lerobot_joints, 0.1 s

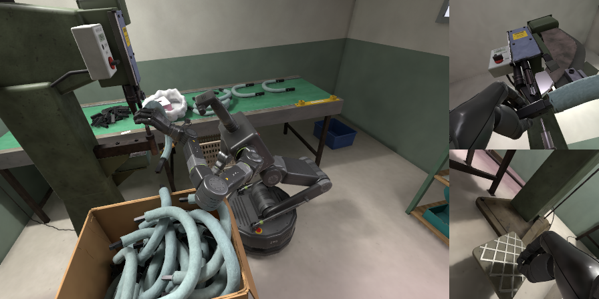R joints 30 15 -36 61 2 -8 17, 504 -126 167, 16 7 -98, 90 40 17, 0, tips 15 41 124, 21 51 126, 4 50 125, -13 51 122, -28 53 110. L joints 142 46 -82 127 -4 -67 106, 596 78 1105, 92 -39 -4, -11 -15 -98, 14, tips 14 -31 124, 19 -59 125, 4 -61 125, -13 -64 121, -28 -58 109. Torso joints 21. Base. Camera 403 978 1494, -15 -81 -57, -97 22 -7
{"right_j1.pos": 30.3, "right_j2.pos": 15.2, "right_j3.pos": -35.8, "right_j4.pos": 61.5, "right_j5.pos": 1.6, "right_j6.pos": -8.4, "right_j7.pos": 16.8, "right_grip.pos": 0, "right_thumb_x.pos": 14.7, "right_thumb_y.pos": 41.1, "right_thumb_z.pos": 123.9, "right_index_x.pos": 21.4, "right_index_y.pos": 51.0, "right_index_z.pos": 125.6, "right_middle_x.pos": 4.0, "right_middle_y.pos": 49.8, "right_middle_z.pos": 124.6, "right_ring_x.pos": -12.6, "right_ring_y.pos": 50.7, "right_ring_z.pos": 121.5, "right_little_x.pos": -27.8, "right_little_y.pos": 52.9, "right_little_z.pos": 109.6, "left_j1.pos": 142.2, "left_j2.pos": 46.2, "left_j3.pos": -81.6, "left_j4.pos": 126.8, "left_j5.pos": -3.8, "left_j6.pos": -67.1, "left_j7.pos": 105.9, "left_grip.pos": 15, "left_thumb_x.pos": 14.3, "left_thumb_y.pos": -31.0, "left_thumb_z.pos": 124.3, "left_index_x.pos": 18.7, "left_index_y.pos": -59.4, "left_index_z.pos": 124.7, "left_middle_x.pos": 3.5, "left_middle_y.pos": -61.5, "left_middle_z.pos": 124.7, "left_ring_x.pos": -13.2, "left_ring_y.pos": -63.9, "left_ring_z.pos": 121.0, "left_little_x.pos": -28.0, "left_little_y.pos": -58.3, "left_little_z.pos": 109.0, "t1.pos": 21.3, "forward.pos": 0.0, "left.pos": 0.0, "turn_left.pos": 0.0}

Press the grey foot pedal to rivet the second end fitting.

{"right_j1.pos": 30.3, "right_j2.pos": 15.1, "right_j3.pos": -35.8, "right_j4.pos": 61.4, "right_j5.pos": 1.6, "right_j6.pos": -8.4, "right_j7.pos": 16.8, "right_grip.pos": 0, "right_thumb_x.pos": 15.0, "right_thumb_y.pos": 44.0, "right_thumb_z.pos": 122.9, "right_index_x.pos": 20.7, "right_index_y.pos": 47.7, "right_index_z.pos": 124.4, "right_middle_x.pos": 4.5, "right_middle_y.pos": 49.1, "right_middle_z.pos": 125.0, "right_ring_x.pos": -12.6, "right_ring_y.pos": 51.5, "right_ring_z.pos": 121.5, "right_little_x.pos": -27.7, "right_little_y.pos": 53.2, "right_little_z.pos": 109.6, "left_j1.pos": 141.0, "left_j2.pos": 46.9, "left_j3.pos": -81.9, "left_j4.pos": 127.5, "left_j5.pos": -6.6, "left_j6.pos": -66.0, "left_j7.pos": 106.3, "left_grip.pos": 0, "left_thumb_x.pos": 23.8, "left_thumb_y.pos": -75.9, "left_thumb_z.pos": 98.4, "left_index_x.pos": 19.5, "left_index_y.pos": -41.3, "left_index_z.pos": 116.9, "left_middle_x.pos": 4.7, "left_middle_y.pos": -45.6, "left_middle_z.pos": 117.3, "left_ring_x.pos": -12.0, "left_ring_y.pos": -57.5, "left_ring_z.pos": 119.0, "left_little_x.pos": -27.9, "left_little_y.pos": -58.2, "left_little_z.pos": 109.0, "t1.pos": 21.3, "forward.pos": 0.0, "left.pos": 0.0, "turn_left.pos": 0.0}
